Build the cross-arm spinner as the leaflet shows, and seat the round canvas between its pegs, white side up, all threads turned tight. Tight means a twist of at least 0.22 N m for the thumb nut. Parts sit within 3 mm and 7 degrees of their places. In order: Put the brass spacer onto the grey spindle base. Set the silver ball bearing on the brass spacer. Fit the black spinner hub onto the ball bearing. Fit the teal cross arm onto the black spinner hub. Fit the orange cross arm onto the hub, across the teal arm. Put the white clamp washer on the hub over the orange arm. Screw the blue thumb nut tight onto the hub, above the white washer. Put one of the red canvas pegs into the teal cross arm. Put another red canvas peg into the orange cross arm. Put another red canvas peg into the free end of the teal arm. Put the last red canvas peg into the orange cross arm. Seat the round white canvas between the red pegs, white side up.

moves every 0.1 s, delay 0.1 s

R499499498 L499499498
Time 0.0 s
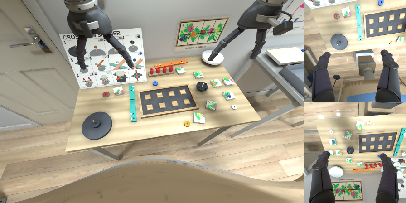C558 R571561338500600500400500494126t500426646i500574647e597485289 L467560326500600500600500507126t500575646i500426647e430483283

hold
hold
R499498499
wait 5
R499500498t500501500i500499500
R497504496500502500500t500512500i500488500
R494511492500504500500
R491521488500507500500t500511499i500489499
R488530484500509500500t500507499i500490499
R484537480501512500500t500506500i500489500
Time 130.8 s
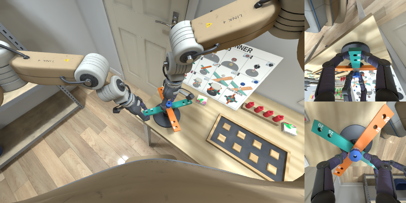C558 R522615324500600500450500413041t500471646i500529646e565513310 L496622315541590512470500595024t500520645i500480646e416542301

R500498499500445500500
R500498499500445500500e496495498
R501499499500444500500e497498499
R501499499500444500500e500502501
R500499499500444500500
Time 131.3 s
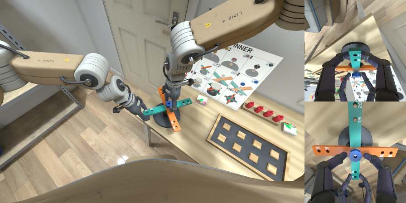C558 R522615324500600500553500415041t500471646i500529646e563510309 L496622315541590513470500595024t500520645i500480646e416542302

R500498499501445500500e500503501
R500498499501445500500
R501499499500445500500e501503501
R501499499500445500500e500503501
R501499499500444500500e500503501
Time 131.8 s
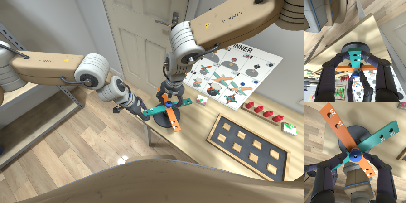C558 R522615324500600500599500487041t500471646i500529646e564511309 L496622315541590513470500595024t500520645i500480646e416542302

R500498499500445500500e498501500
R500498498500444500500e498501500
R500499498500444500500e498501500
R500499499500444500500e499501500
R501499499500445500500
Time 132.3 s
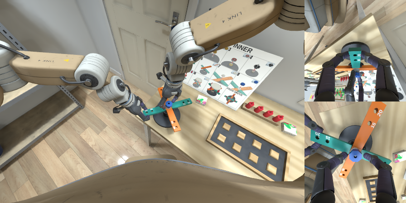C558 R522615324500600500566500575041t500471646i500529646e563510309 L496622315541590513470500595024t500520645i500480646e416542302

R501498499500444500500
R500499499500456500500
R500499499500476500500
hold
hold
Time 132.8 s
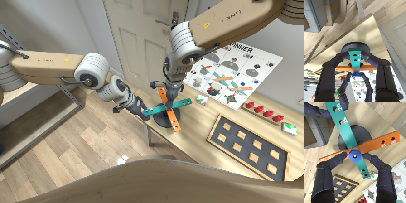C558 R522615324500600500512500599041t500471646i500529646e561508307 L496622315541590512470500595024t500520645i500480646e416542302

hold
Rt500505500i500496501
hold
Rt500505500i500496500
Rt500505500i500494500
Rt500505500i500494500
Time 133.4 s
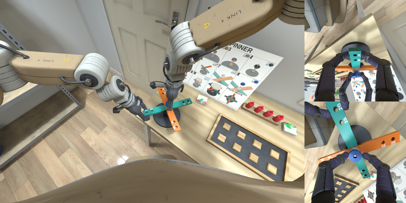C558 R522615324500600500513500599032t500477646i500525647e561508307 L496622315541590513470500595024t500520645i500480646e416542302

Rt500500499
Rt500502499i500498499
Rt500509497i500488496
Rt500518494i500478491
Rt500522491i500472487
R500498499501512500500t500521492
R500498499501532500500i500472488
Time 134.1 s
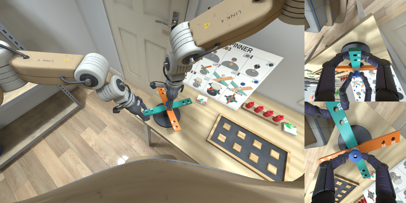C558 R522615324500600500514500599025t500479646i500521646e561508308 L496622315541590512470500595024t500520645i500480646e416542302

R500498499500549500500
R500498499500556500500
R501498499500555500500
R501498499501555500500
R500498499501555500500
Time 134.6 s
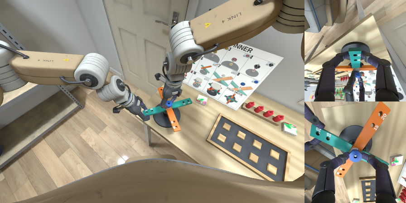C558 R522615324500600500584500554025t500479646i500521646e565513310 L496622315541590512470500595024t500520645i500480646e416542301

R500499499501556500500
R500498499500556500500
R500498499500556500500e505510503
R500499499500555500500
R500498499501556500500
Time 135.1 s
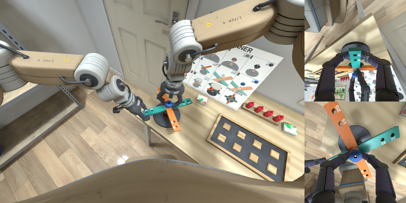C558 R522615324500600500592500460025t500480646i500521646e568519311 L496622315541590512470500595024t500520645i500480646e416542301

R500498498501556500500
R500499498500556501500
R500499499500556501500e502505501
R501498499500556500500e500499500
R500498499500556500500e496497499
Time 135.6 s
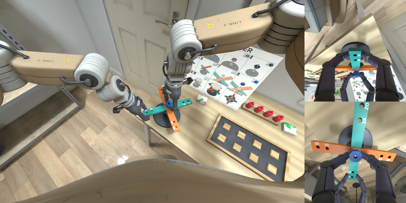C558 R522616324500600500519500402025t500480646i500521646e569523312 L496622315541590512470500595024t500520645i500480646e416542301

R500498498500557500500e499500500
R500498499500556500500e498501500
R500499499500556500500e498500500
R500499499500557500500
R500498499500557500500e499500500
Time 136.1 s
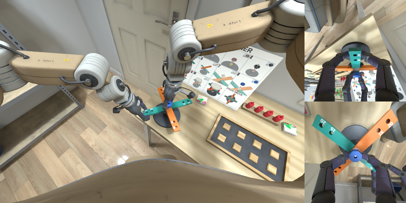C558 R522616324500600500428500430025t500480646i500521646e569523312 L496622315541590512470500595024t500520645i500480646e416542301

R500499499500555500500
R500498499501555500500e499499500
R500499499501556500500e499499500
R500499499500556500500e500498500
R500499498500556501500e501500500
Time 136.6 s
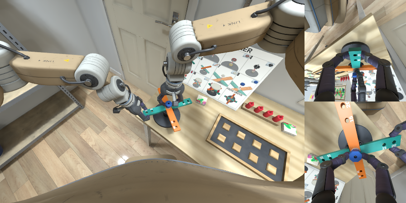C558 R522616324501600500402500521025t500480646i500521646e569523312 L496622315541590512470500595024t500520645i500480646e416542302

R500498499500556500500
R500498499500543500500
R500499499500524500500
hold
hold
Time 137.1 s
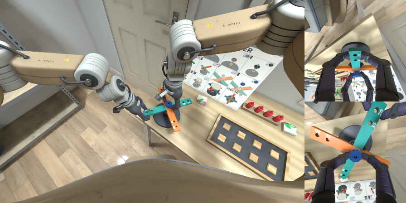C558 R522616324500600500439500579025t500480646i500521646e569524312 L496622315541590512470500595024t500520645i500480646e416542302

hold
Rt500510497i500485495
Rt500499500i500499500
Rt500498500i500502500
Rt500496500i500504500
Rt500494500i500507500
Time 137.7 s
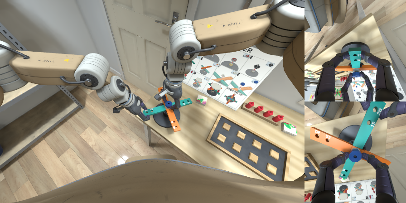C558 R522616324500600500438500579031t500476646i500523647e569524313 L496622315541590512470500595024t500520645i500480646e416542302

Rt500493500
Rt500496500i500504500
hold
R500498499500488500500
R500498499500468500500 Lt500480492i500527489
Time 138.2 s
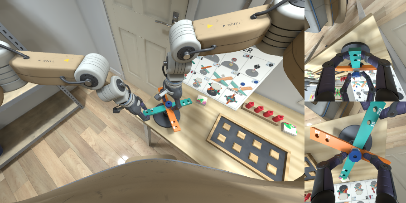C558 R522616324500600500437500578042t500470646i500529647e569524312 L496622315541590512470500595024t500520645i500480646e416542302

R500499499500452500500e495489498
R501499498500445500500
R501499498500444500500
R500498499500445500500
R500498499500445500500
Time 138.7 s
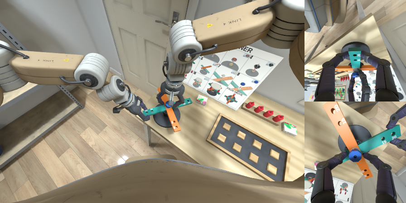C558 R522615324500600500400500493042t500470646i500529647e568519311 L496622315541590512470500595024t500520645i500479647e416542302

R500499499500445500500e494488497
R500499499500444500500
R500498498500444500500
R501499498500444500500
R501499499500444500500e492490496
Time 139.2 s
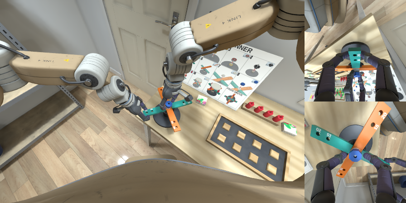C558 R522616324500600500442500419042t500470646i500529647e565513310 L496622315541590512470500595024t500520645i500479647e416542302

R500499499500444500500
R500498499500444500500e496496498
R500498499500446500500e500500500
R501499499500446500500e500502501
R501499499501445500500e499500500
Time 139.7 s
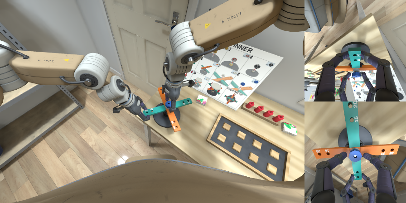C558 R522615324500600500535500406042t500470646i500529647e563511309 L496622315541590512470500595024t500520645i500479647e416542302

R501499499500443500500e500500500
R500498499500444500500e499501500
R500498499500445500500e499501500
R500499499500445500500e501503501
R501499499500444500500
